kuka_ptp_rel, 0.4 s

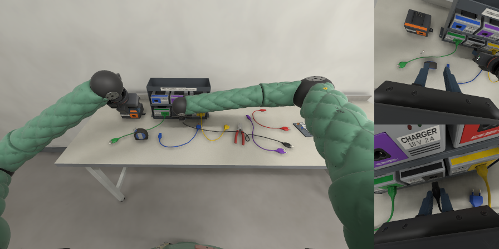R joints 87 26 -104 109 46 -76 94, 782 29 57, 57 -1 -82, -2 -100 0, 19. L joints 49 53 -40 137 53 -104 61, 640 250 225, 52 0 -85, 0 -100 0, 36. Torso joints 639. Base. Head 0 43. Camera 146 3 603, 72 0 -69, 0 -100 0

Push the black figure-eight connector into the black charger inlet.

R: PTP_REL {A1 -0.17, A2 -0.01, A3 -0.48, A4 0.58, A5 -3.52, A6 -0.35, A7 1.47}
R: GRIP(0.4)
